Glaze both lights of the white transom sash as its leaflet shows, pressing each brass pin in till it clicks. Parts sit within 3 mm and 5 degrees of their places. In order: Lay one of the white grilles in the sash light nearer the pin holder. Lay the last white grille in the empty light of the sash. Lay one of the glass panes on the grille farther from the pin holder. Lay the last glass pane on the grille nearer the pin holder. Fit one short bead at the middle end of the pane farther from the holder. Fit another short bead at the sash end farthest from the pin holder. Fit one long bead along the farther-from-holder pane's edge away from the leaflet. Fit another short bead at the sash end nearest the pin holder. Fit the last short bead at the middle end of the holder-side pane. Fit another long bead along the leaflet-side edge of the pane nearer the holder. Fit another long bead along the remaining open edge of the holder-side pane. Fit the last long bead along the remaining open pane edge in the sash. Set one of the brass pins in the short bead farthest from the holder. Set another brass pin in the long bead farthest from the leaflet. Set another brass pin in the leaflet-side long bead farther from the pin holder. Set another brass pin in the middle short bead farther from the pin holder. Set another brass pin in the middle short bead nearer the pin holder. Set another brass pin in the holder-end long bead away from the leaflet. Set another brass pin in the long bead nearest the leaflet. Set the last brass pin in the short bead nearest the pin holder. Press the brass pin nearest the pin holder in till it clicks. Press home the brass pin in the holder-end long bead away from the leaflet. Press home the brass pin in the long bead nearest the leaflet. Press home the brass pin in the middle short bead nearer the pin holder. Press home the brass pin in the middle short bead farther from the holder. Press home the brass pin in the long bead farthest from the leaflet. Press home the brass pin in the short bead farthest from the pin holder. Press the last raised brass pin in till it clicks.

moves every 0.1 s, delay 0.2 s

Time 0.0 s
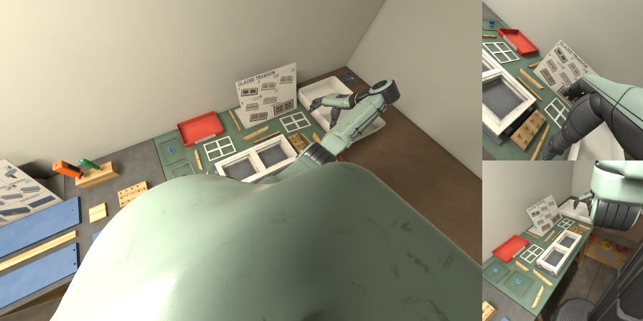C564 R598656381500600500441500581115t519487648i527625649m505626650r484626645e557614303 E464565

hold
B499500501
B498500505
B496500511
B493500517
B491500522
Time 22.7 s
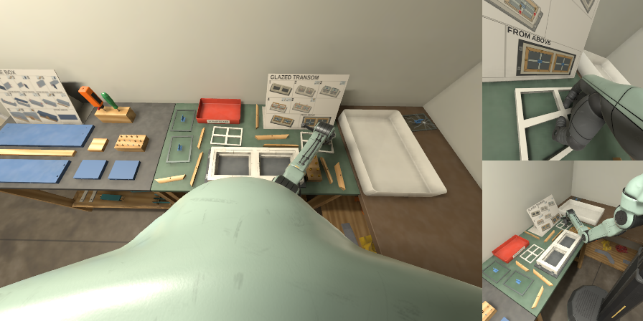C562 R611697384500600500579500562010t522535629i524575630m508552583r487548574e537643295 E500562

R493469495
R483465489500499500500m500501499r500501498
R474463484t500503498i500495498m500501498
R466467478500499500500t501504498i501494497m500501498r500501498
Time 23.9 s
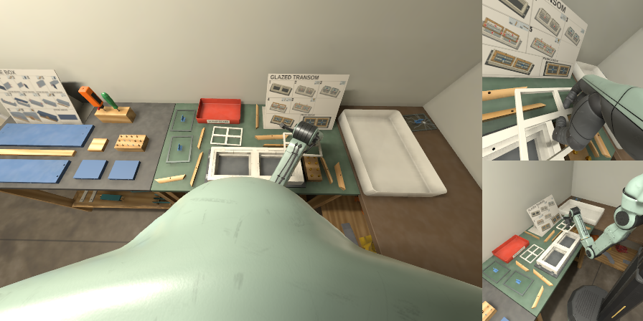C562 R571668358502600501575498566011t522535629i524575631m508554576r487551567e512660270 E500562

R456518471499498502500
R468521478
R482521488499499501500
R492516495
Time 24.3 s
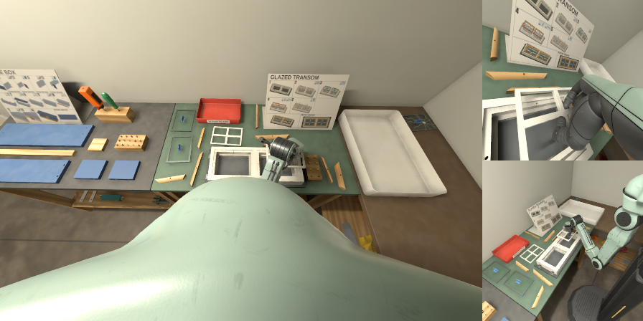C562 R550674345501600501573499568011t522535629i524575631m508554576r487551567e501663252 E500562

Rt500504498i501494497r500501500
Rt500502499i501496498
Rm500500501r500500501
Rm500499502r500499502
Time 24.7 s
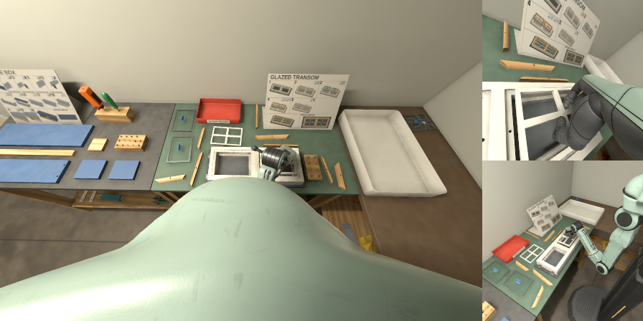C562 R547679343500600500573500569011t522535629i524575631m508554576r487552567e499663249 E500562

R500502500
R500505500501499499500
R499508500
R499510500
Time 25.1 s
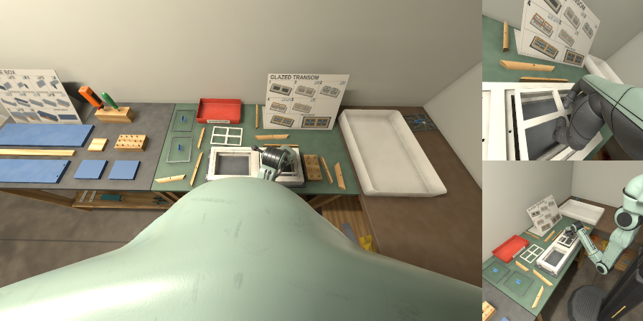C562 R547680343500600501572499569010t522535629i524575631m508553578r487551569e499663248 E500562

R500512500
R500514499
R500514500
R500512500
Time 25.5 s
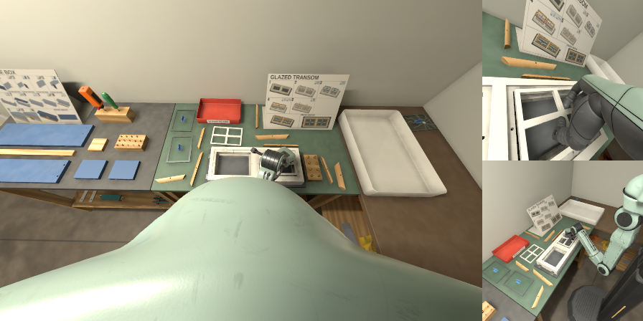C562 R547685343501600501572499569010t522535629i524575631m508553578r487551569e498663245 E500562

R500508500
R500505500
R500503500
hold
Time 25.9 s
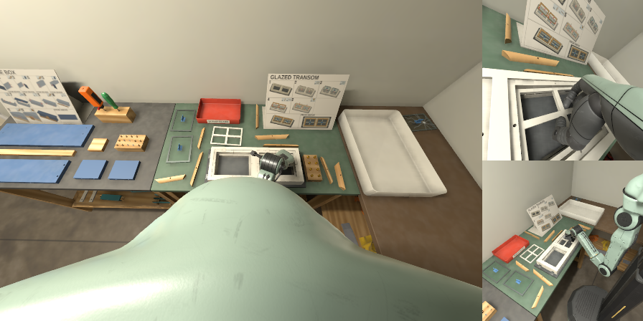C562 R547690343501600501572499569010t522535629i524575631m508553578r487551569e498663244 E500562

hold
Rt500501499i500498499
Rt500499500i500499500
Ri500501500
Rt500499500
Rt500499500i500502500
Rt500498500
Rt500494502i499506500m500500501
Rt500494500i499507499m500499506r500498505
Rt500497499m500500507r500499506
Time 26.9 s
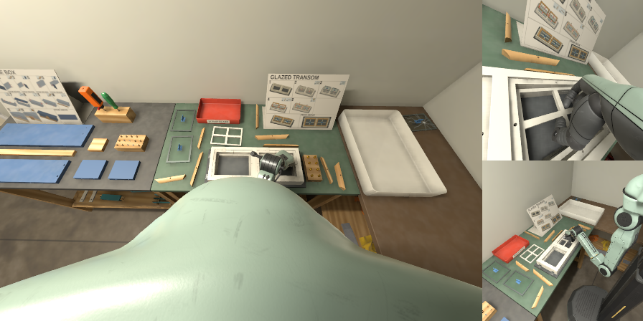C562 R547690343501600501572499569014t522532629i524578631m508553578r487551569e497663244 E500562

Rm500500507r500499507
Rm500500506r500499505
Rt500501500r500499504
hold
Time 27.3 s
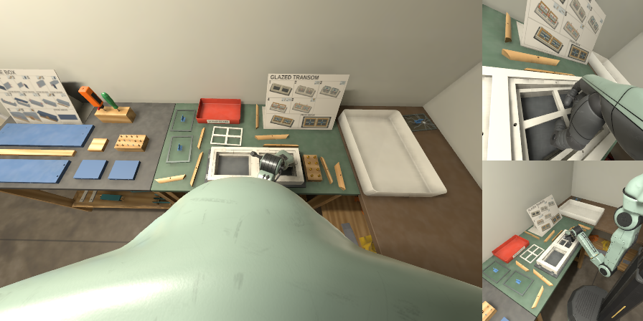C562 R547690343501600501572499569021t522528629i523584630m508553586r487549576e497663244 E500562

Rm500500501
R500494500r500500501
R500483500
R499477501500499500500t500499500i500501500
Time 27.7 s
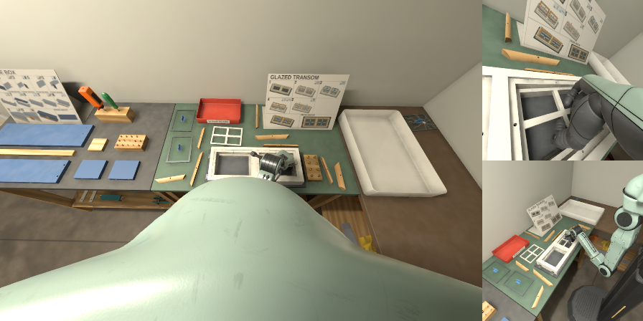C562 R547689343501600501572499569021t522529629i523584630m508552589r487549579e498663244 E500562

R496478502500497500500
R488483510500492500500
R475490521500484500500
R463496530500477500500
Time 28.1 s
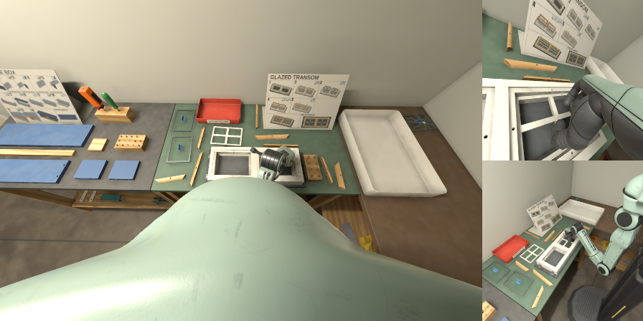C562 R543679346501600501565498576022t522528629i523585630m508552589r487549580e499663248 E500562

R455499537499472500500
R451501540499469501500
R450501541500468501500
R450502541501468501500
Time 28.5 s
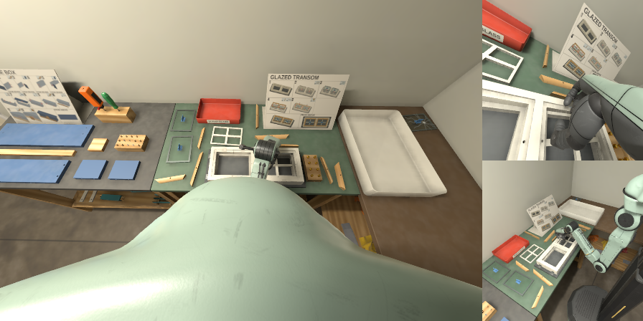C562 R526679360501600500534500594022t522528629i523585630m508552589r487549580e501663257 E500562

R449503541501468501500
R449504541500468501500
R449505541500468501500
R450507541500468501500
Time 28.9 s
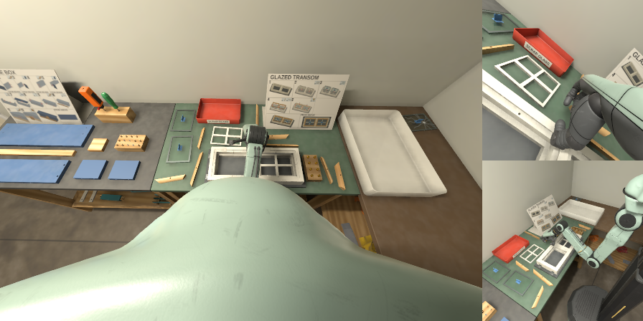C562 R504680378501600500486500599022t522528629i523585630m508552589r487549580e502660273 E500562

R452508539501469502500
R460509533501475502500
R472511523501483501500
R484509513501490501500
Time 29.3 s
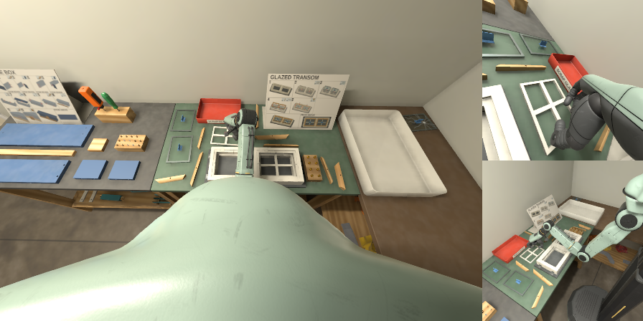C562 R484684395501600499444501583022t522528629i523585630m508552589r487549580e501653291 E500562

R494504505
hold
hold
hold
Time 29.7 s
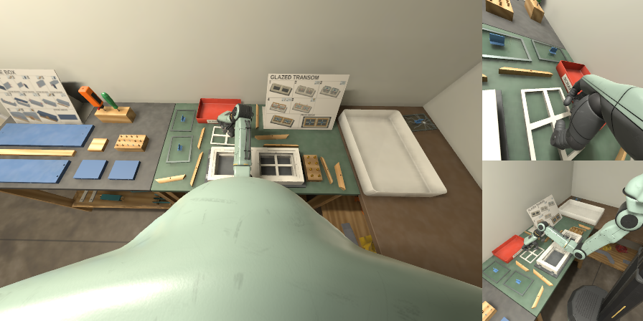C562 R479686398500600500437500578022t522528629i523585630m508552589r487549580e500651295 E500562

R500509499500499500500
R499517498
R499520498
R500520499t500502500i500499500
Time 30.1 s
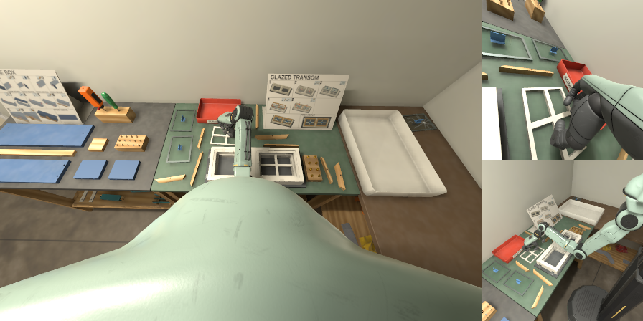C562 R479690398500600500436500577022t522528629i523585630m508552589r487549580e500652294 E500562

R500517499t500505500i500495500
R500512499
R500506500i500495500
Ri500496500
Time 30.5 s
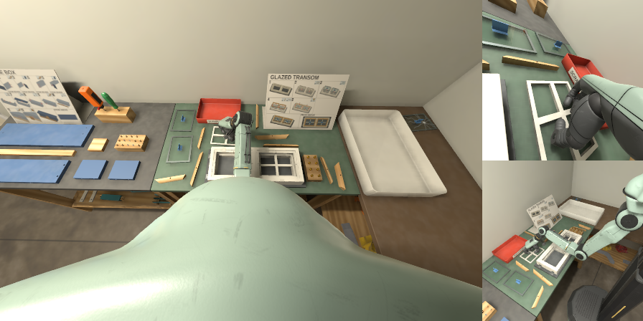C562 R479697398500600500436500577016t522532629i523581630m508552589r487549580e500653293 E500562

Rt500501500i500496501
Rt500502500i500496501
Rt500503500i500495501
Rt500499500i501495500
Rt500501499i500498499r500500499
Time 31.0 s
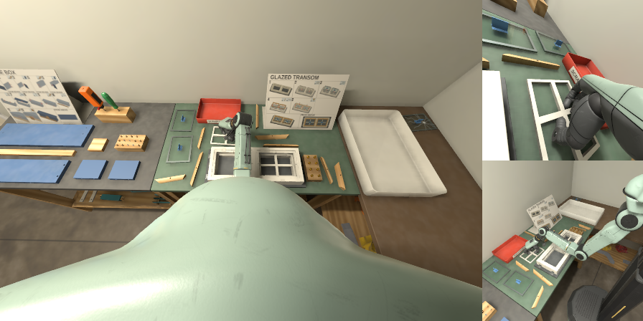C562 R479697398500600500437500577012t522534629i523576631m508552589r487549580e500653293 E500562

R500501499500500500500t501505497i501496497m500500497r500500497
Rt501508497i501495497m500500496r500500496
hold
R500499501m500500496r500500497
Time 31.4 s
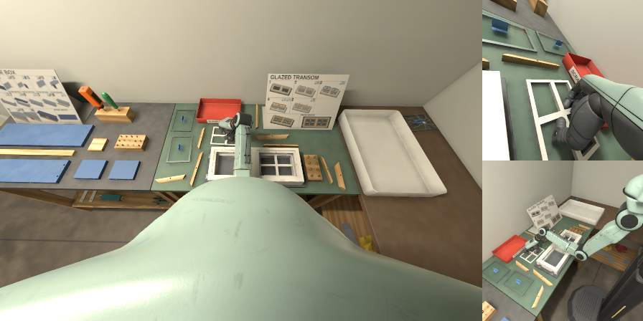C562 R479697398500600500437500577010t522535629i524575630m508552587r487549577e500653292 E500562

R500494501m500500496r500500497
R500488500m500500496r500500497
R500479500m500500496r500501497
R500473499m500500496r500501497
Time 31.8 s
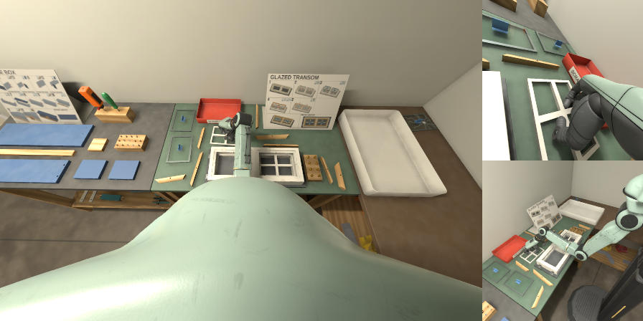C562 R479696398500600500436500577010t523535629i524576630m508552582r487549574e500653292 E500562

R502469493
R504470483m500501497r500501497
R507473469499499500500
R509477456499498500500
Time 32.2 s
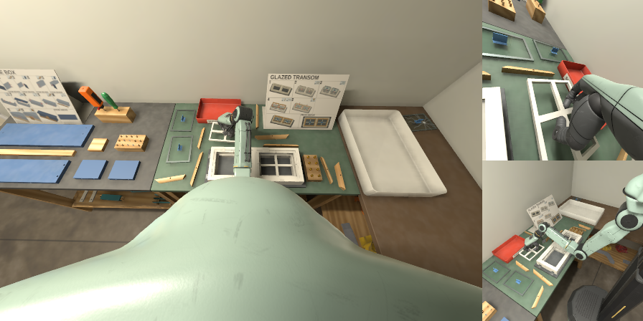C562 R480684395500600501437499577010t523535629i524576631m508552578r487550570e501653292 E500562

R511484447499497500500m500501499r500501498
R512490444499497500500
R512496443
R512501444498498500500
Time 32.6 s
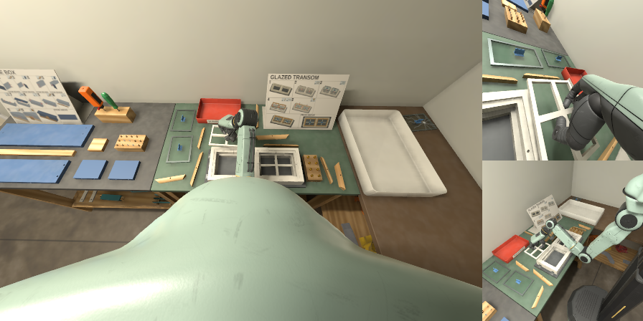C562 R484675376500600501434499575011t523535629i524576631m508554576r487551568e502659278 E500562

R511506449498497500500
R510509457
R506512470499499500500
R503513483499499500500
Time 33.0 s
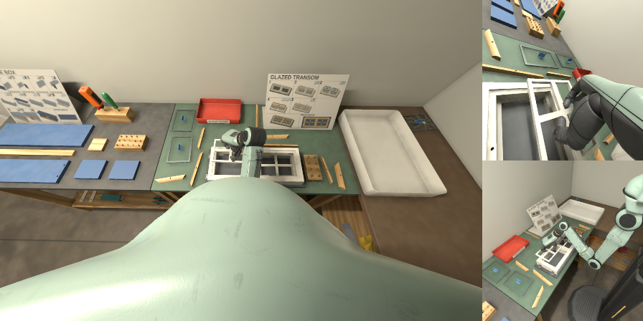C562 R489675353500600501432499573011t523535629i524576631m508554576r487551567e501663259 E500562

R502509492
R501503498
hold
hold
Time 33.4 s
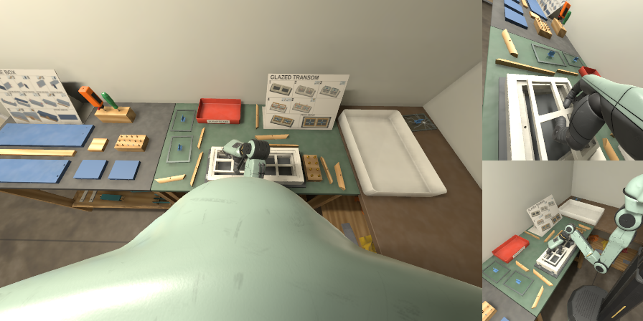C562 R490679346500600501432499573011t523535629i524576631m508554576r487551567e500663253 E500562

R500504499500499500500
R500508498
R500510499501499500500
R500510500
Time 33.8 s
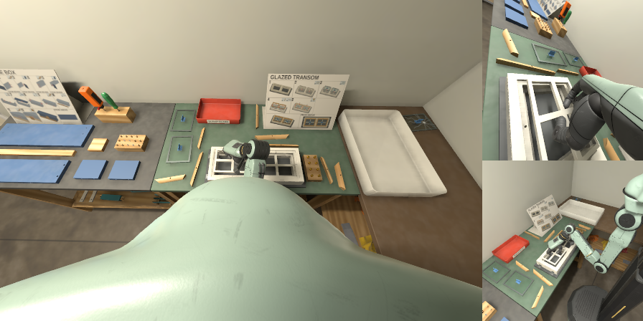C562 R490681346500600501431500572011t523535629i524576631m508554576r487551567e500663252 E500562

R500512500
R500514500
R500513500
R500510500
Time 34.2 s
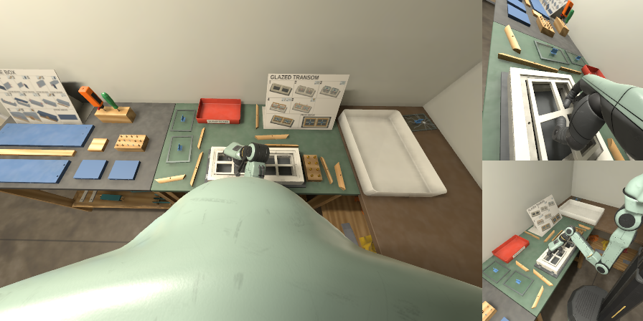C562 R490686346500600501430499572011t523535629i524576631m508554576r487551567e499663250 E500562

R500507500
R500504500
hold
hold
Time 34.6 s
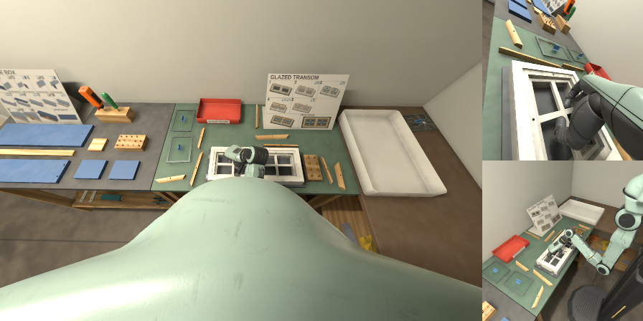C562 R490690346500600502430499572011t523535629i524576631m508554576r487551567e499663248 E500562

Rt500503499i501496499
Rt500499500i500499500
Ri500501500
Rt500499500
Rt500499500i500502500
Rt500498500
Rt500494501i499506500m500500501r500500501
Rt500494500i499507499m500499506r500498506
Rt500497500i499505500m500499507r500497508
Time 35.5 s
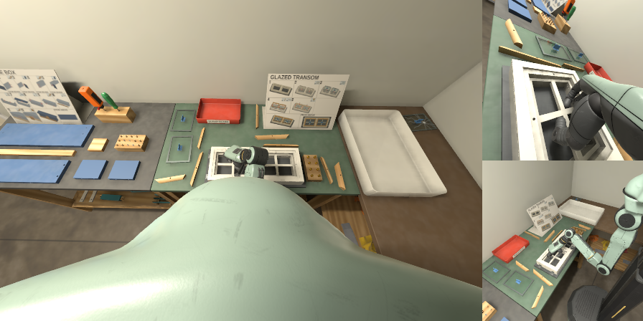C562 R490690346500600501430499572016t523532629i523579631m508554576r487551567e499663248 E500562

Rm500500507r500497508
Rm500500507r500499506
Rm500499506r500500504
Rr500501503
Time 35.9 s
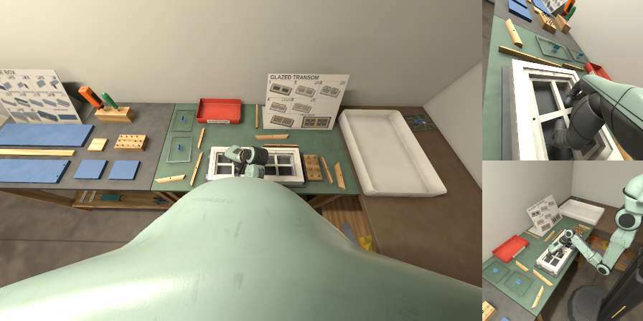C562 R490690346500600501430499572021t522528629i522584631m508553585r487548577e499663248 E500562

Rm500500502
R500495500r500500501
R500485500
R500478500t500504500i501496500
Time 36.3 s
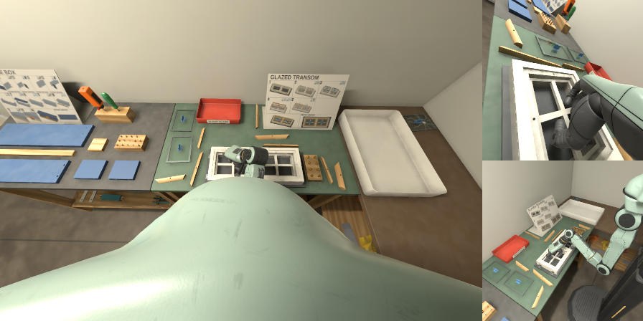C562 R490689346500600501430499572021t522528629i522584631m508553589r487549579e499663248 E500562

R499477502t500505500i501495500
R492482508501498499500i501495500
R482489517503496498500
R473495527505494498500t500501500
